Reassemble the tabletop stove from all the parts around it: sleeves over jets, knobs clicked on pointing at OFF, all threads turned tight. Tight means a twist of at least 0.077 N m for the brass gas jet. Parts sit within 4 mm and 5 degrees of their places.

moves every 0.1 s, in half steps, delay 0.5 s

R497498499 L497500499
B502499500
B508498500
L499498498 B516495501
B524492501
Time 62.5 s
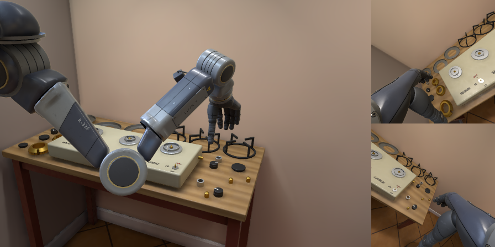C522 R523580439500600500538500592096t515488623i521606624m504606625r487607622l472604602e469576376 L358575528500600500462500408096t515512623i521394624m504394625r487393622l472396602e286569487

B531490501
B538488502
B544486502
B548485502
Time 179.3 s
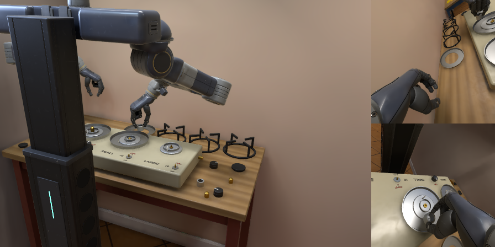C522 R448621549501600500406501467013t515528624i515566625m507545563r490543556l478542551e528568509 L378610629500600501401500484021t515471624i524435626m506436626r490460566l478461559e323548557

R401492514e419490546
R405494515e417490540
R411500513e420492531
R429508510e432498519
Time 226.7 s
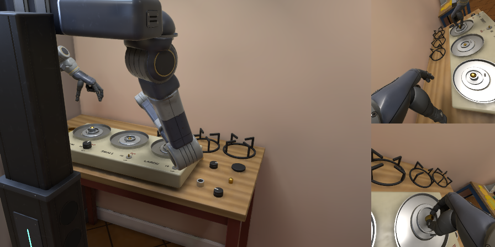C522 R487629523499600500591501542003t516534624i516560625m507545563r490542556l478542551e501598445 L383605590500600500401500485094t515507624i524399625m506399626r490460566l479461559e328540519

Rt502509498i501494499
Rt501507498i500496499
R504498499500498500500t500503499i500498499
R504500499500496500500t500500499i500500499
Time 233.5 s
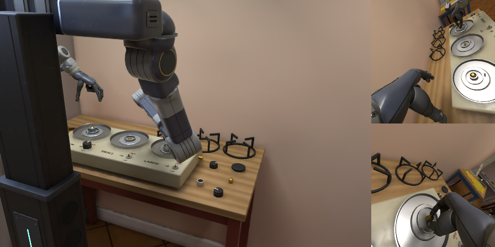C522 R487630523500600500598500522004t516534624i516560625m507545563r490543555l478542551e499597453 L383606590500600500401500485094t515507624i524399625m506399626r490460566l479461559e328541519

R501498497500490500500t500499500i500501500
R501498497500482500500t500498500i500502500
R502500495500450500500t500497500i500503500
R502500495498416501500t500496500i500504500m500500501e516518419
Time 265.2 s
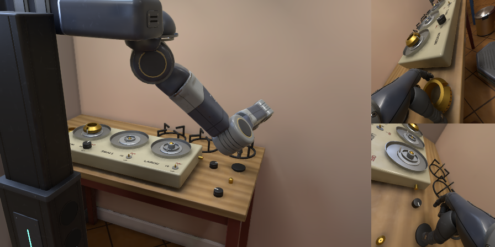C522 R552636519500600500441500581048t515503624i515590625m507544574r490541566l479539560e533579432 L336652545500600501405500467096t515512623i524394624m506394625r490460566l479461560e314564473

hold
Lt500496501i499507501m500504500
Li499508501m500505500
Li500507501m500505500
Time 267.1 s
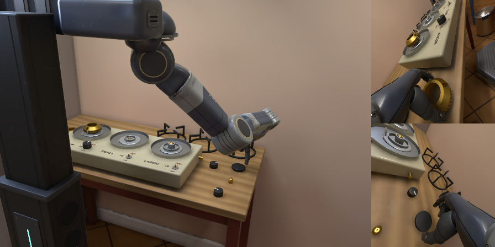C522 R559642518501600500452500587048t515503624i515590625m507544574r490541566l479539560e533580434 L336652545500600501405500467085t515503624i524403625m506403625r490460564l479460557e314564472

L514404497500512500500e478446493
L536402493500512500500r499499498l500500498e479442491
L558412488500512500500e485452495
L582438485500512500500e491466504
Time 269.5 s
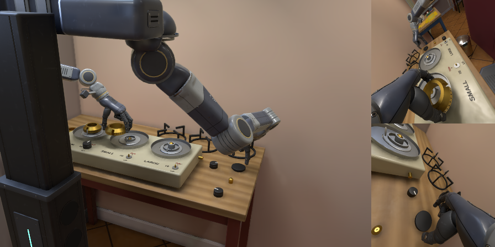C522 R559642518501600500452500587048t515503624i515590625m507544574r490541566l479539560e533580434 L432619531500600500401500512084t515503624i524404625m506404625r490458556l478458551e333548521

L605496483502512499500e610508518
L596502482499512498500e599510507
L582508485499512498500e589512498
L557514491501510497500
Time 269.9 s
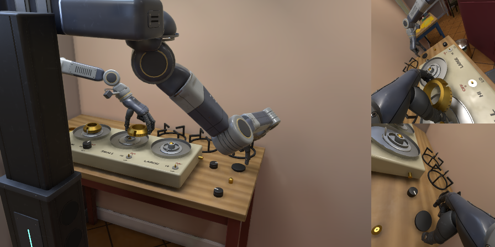C522 R560642518501600500452500587048t515503624i515590625m507544574r490541566l479539560e533580433 L456618528500600500402500521084t515503624i524404625m506404625r490458556l478458551e355550534

L530516495501508497500
L509510496
L499502498
hold
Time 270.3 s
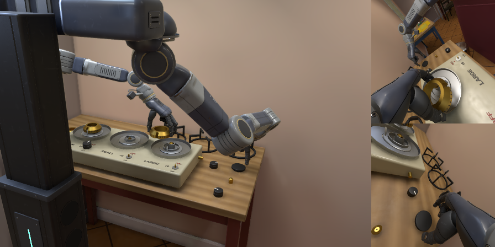C522 R560642518501600500452500587048t515503624i515590625m507544574r490541566l479539560e533580433 L479618525500600500405499530084t515503624i524404625m506404625r490458556l478458551e378552538

hold
hold
hold
hold
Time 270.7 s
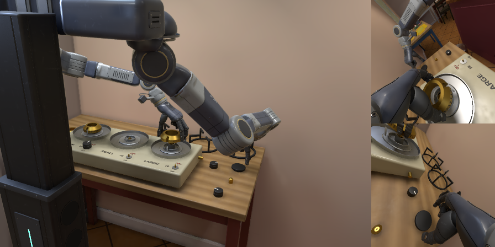C522 R560642518501600500452500587048t515503624i515590625m507544574r490541566l479539560e533580433 L488622523500600500407500536084t515503624i524404625m506404625r490457556l478458551e388554537

L495498498
hold
L496498500
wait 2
L497500499
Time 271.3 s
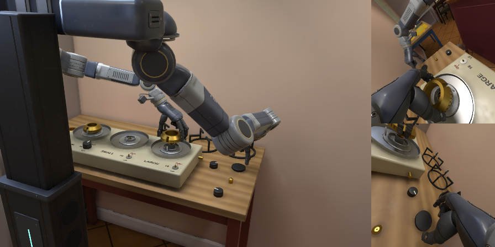C522 R560642518501600500452500587048t515503624i515590625m507544574r490541566l479539560e533580433 L488622523500600500406500535084t515503624i524404625m506404625r490457556l478458551e388555537

L499504498500502500500
L499508496
L499510496500502500500
L497510499
L497508499500502500500
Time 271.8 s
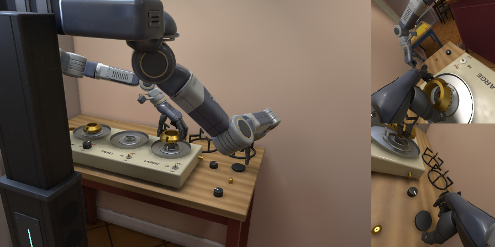C522 R560642518501600500452500587048t515503624i515590625m507544574r490541566l479539560e533580433 L487622523501600500406500535084t515503624i524404625m506404625r490457556l478458551e387555537

L497508499
L497508499502502499500
L497510499
L497510497
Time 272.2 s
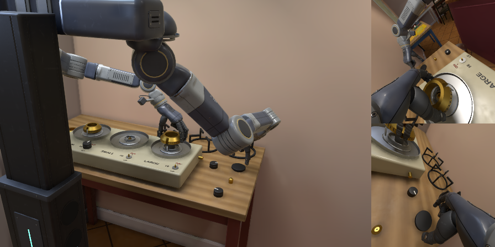C522 R560642518501600500452500587048t515503624i515590625m507544574r490541566l479539560e533580433 L487624523500600500407500536084t515503624i524404625m506404625r490457556l478458551e388556536

L499510496
L497508499
L497508499
L497508499t499478501m501511500
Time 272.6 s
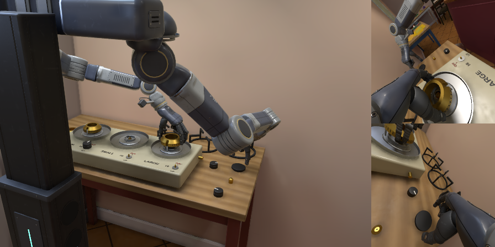C522 R560642518501600500452500587048t515503624i515590625m507544574r490541566l479539560e533580433 L487626523500600500407500537084t515503624i524404625m506404625r490457556l478458551e389557535

L497506499
L497502499
hold
hold
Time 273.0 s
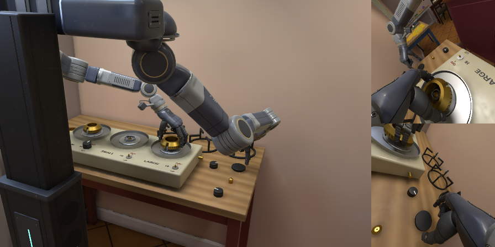C522 R560642518501600500452500587048t515503624i515590625m507544574r490541566l479539560e533580433 L487629523500600501407500538084t515503624i524404625m506404625r490457556l478458551e389559535

R497508497t500502500i500498500 Lt500488501i499507501m500506500
R497520497t501506500i501493500m500500498r500500499l500500499 L497496499t500499500i500501500m500501500
R495524498t500502500i500498500m499500500r500499500l501500500 Lt500501500i500499500m500499500
R497524497i500501500r500500501 L497490499t500502500i500497500m500497500e504488505
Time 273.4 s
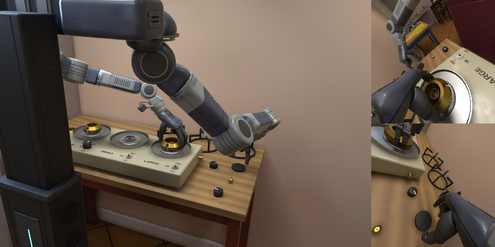C522 R560642518501600500452500587048t515503624i515590625m507544574r490541566l479539560e533580433 L488630523501600501407500538084t514503624i524404625m506404625r490457556l478458551e389560534

R497524497m500500501r500500501 L497472499t500503500i500496500m500496500
R497522499 L492454501500498500500t500506499i500496500m500493500r500501502l500501502
R497520499500500500500 L462450517500492500500t501506499i500494499m500493500
R497514499 L429456532500488500500r500502506l500502505e426474514
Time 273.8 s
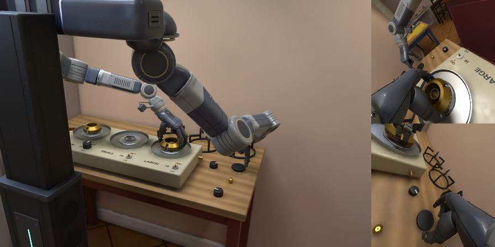C522 R559644518501600500451500587045t515505624i515587625m507544574r490541566l478539560e532580434 L487630523500600501407500538086t514504624i524403625m506404625r490457556l478458551e389560534

R496506500e505494507 L407472542500486500500r500501504l500501503e408480506
L398484546500484500500e402488495
L398490546498484501500r500500502l501500502e404496485
L400490545499486503500e408496478
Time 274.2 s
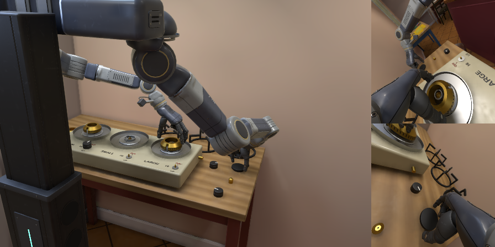C522 R559650518501600500451500587045t515506624i515588625m506544574r490540566l479539560e531581436 L486623524500600501407500537096t514510623i524398625m506397626r490458557l478459552e388556536

L400492547501486502500r500500502e412496472
L400492547500486500500r500500502l500500502e416498466
L400492545498486501500r500500502e421496462
L398492548500486500500r500500502e428494459
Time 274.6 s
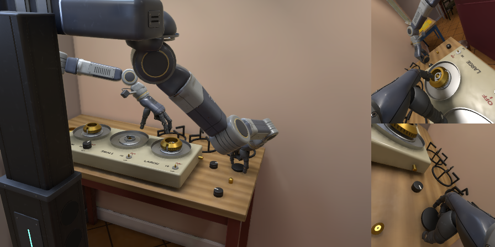C522 R559652518500600500451500587045t515506624i515588625m506544574r490540566l479539560e531581436 L469618532501600501404500527096t515512623i524394624m506394626r490460562l478460556e369552537

L398492548501486502500l501500501e434494457
L400492547501486502500e443496458
L400492547498486501500e449496457
L400492547498484501500e456498459
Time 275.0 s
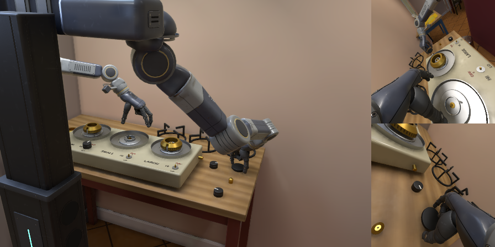C522 R559652518500600500452500587045t515506624i515588625m506544574r490540566l479539560e531581436 L445616544500600501401500515096t515512623i524394624m506394626r490460564l478461558e348551531

L400492547500484500500e461496461
L401492544500486500500e467496464
L405492543501486502500e476496471
L414492539501486502500e483498479
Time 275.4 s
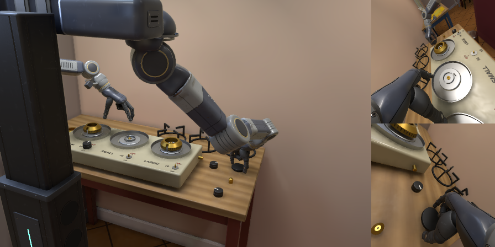C522 R559652518501600500451500587045t515506624i515588625m506544574r490540566l479539560e531581436 L423615554500600501400500504096t515512623i524394624m506394626r490460566l479461560e333550521

L432494530500488500500e487498483
L452496521500490500500
L476498511
L493498503
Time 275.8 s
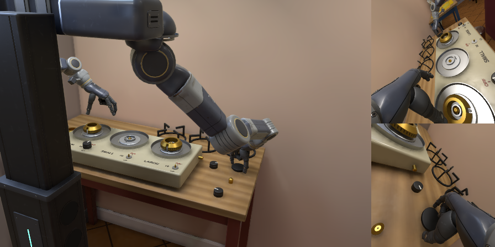C522 R559652518501600500451500587045t515506624i515588625m506544574r490540566l479539560e531581436 L404613564500600500400500494096t515512623i524394624m506394626r490460566l479461560e324550511

hold
hold
hold
hold
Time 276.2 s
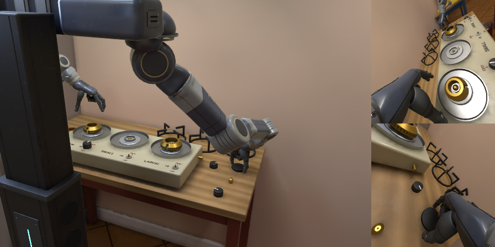C522 R559652518501600500451500587045t515506624i515588625m506544574r490540566l479539560e531581437 L388612571500600500401500485096t515512623i524394624m506394626r490460566l479461560e320549507

R497498499 L503500497
hold
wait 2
Rt500504500i500495500
hold
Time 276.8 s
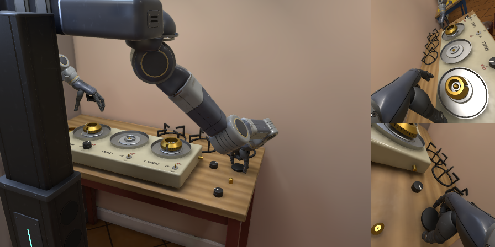C522 R559652518501600500451500587045t515506624i515588625m506544574r490540566l479539560e531581437 L388612571500600500401500485096t515512623i524394624m506394626r490460566l479461560e320549507

Rt500504500i500495500
Rt500504500i500495500
Ri500495500
Rt500503500i501500500
Ri500497500
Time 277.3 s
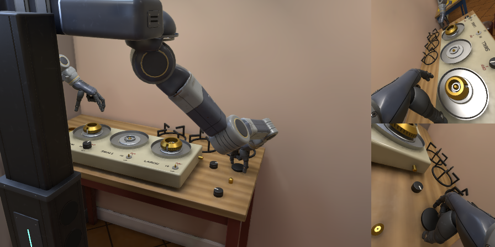C522 R559652518501600500451500587043t515507624i515586625m506544574r490540566l479539560e531581436 L389612571500600500401500485096t515512623i524394624m506394626r490460566l479461560e320549507

Rt501507500i501493500m500500498r500500498l500500498
Rt501511499i501487499m500500497r500500497l500500497
Ri501488499m500500497
R495488498t501512499i501488499m500500497r500500497l501500497
R487470499i501488499m500500497r500500497
R464454501m500500497l501501498 L499498496
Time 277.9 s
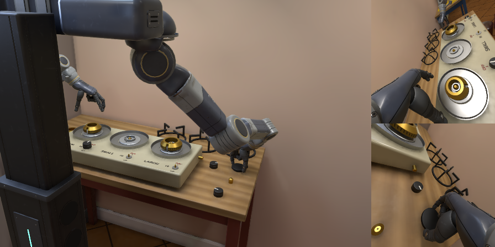C522 R559652518501600500452500587037t515511625i515583625m506544574r490540566l479539560e531581436 L389612571500600500401500485096t515512623i524394624m506394626r490460566l479461560e320549507

R434448502t500507499i500493499m500500497r500500497l500500498
R415446503t500507499i500493499m500500497l500500498
R426458503t499501501i499499501m500500506r500500506l499500505e486512475
R462480502t499500501i499500501l500500506
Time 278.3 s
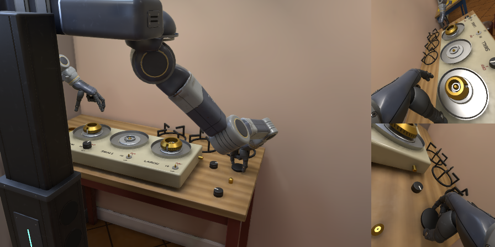C522 R559651518501600500451500587034t515513624i515579625m506544571r490540563l479539557e531581436 L389612571500600500401500485096t515512623i524394624m506394626r490460566l479461560e320549507

Rt499501501i499499501
R502500499t500503500i500496500
Rt500504500i500496500
Rt500504500i500496500
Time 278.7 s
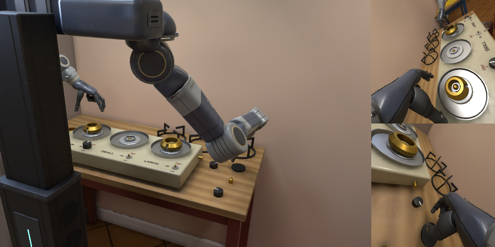C522 R546641519501600500452500587014t516526623i516566624m506544567r491540560l479539554e528584428 L389612571500600500401500485096t515512623i524394624m506394626r490460566l479461560e320549507

Rt499504500i500496500
Rt500504500i501495500
Rt500504500i501495500
Rt500504500i500495500
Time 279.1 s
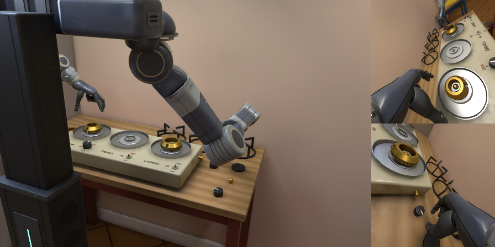C522 R542638519501600500452500587012t515527624i515565625m507544574r491540566l479539560e528585427 L389612571500600500401500485096t515512623i524394624m506394626r490460566l479461560e320549507

Rt500504500i500495500
Rt500504500i500495500
Rt500504500i501495500
R506498498t500495500i499506500
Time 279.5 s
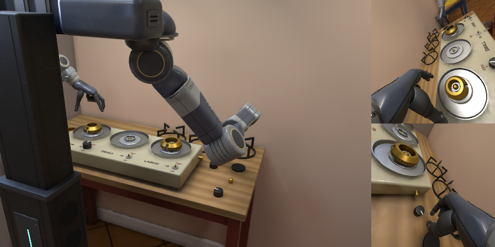C522 R542638519501600500451500587006t515531624i515560625m506544574r491540566l479539560e528585427 L389612571500600500401500485096t515512623i524394624m506394626r490460566l479461560e320549507

R526498496t500485500i499518499
R549498494t500477500i499527500
R563502491t500473500i499530500
R564508493t500478500i500523500
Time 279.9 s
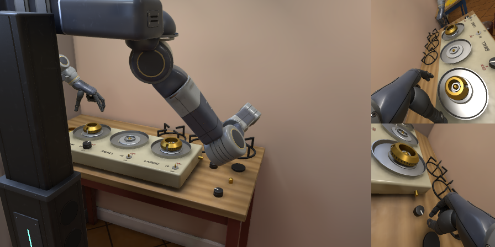C522 R542638519501600500451500587000t515536624i516555626m506544574r491540566l479539560e528585427 L389612571500600500401500485096t515512623i524394624m506394626r490460566l479461560e320549507

R551518493
R532520494
R516510496500500500500i500501500
hold
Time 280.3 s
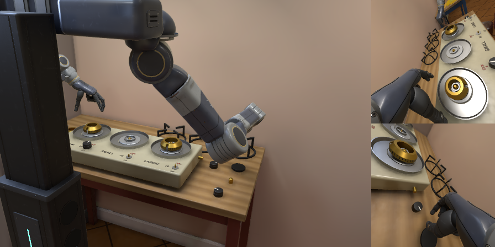C522 R547638519501600500452500587016t515525624i516568625m506544574r491540566l479539560e530583428 L388612571500600500401500485096t515512623i524394624m506394626r490460566l479461560e320549507

hold
R497500499
R499504498t500501500i500499500
R499514498t500506500i500495500m500500499r499500499l500500499
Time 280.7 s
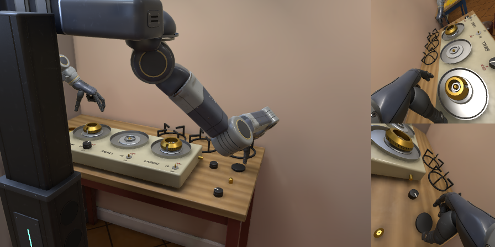C522 R558641518500600500451500587048t515504625i515590626m506544574r491540566l479539560e533580433 L389612571500600500401500485096t515512623i524394624m506394626r490460566l479461560e320549507

R499522498t500501500i499500500m499500500l500500499
R499526498t500505500i500495500m500500499r500500499
R499526498t500499500i500501500m500500501r500500501l500500501
R499526496r500500501l500500501
